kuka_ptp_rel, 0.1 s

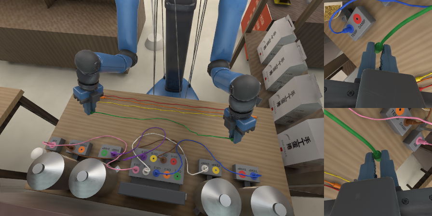R joints 7 21 116 -12 -113 -71, 565 -315 976, 37 -23 -90, 76 -49 43, 12. L joints 2 26 108 -13 -113 -67, 603 277 977, 34 21 -91, -78 -48 -40, 13. Torso joints 632. Base. Camera 818 39 1541, -47 -8 -88, -14 99 -2

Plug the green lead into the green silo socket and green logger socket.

R: PTP_REL {A1 0.57, A2 1.57, A3 -1.90, A4 3.07, A5 -0.08, A6 3.43}
R: GRIP(0.0)
L: PTP_REL {A1 -0.45, A2 1.99, A3 -2.86, A4 2.72, A5 -0.15, A6 4.59}
L: GRIP(0.1)
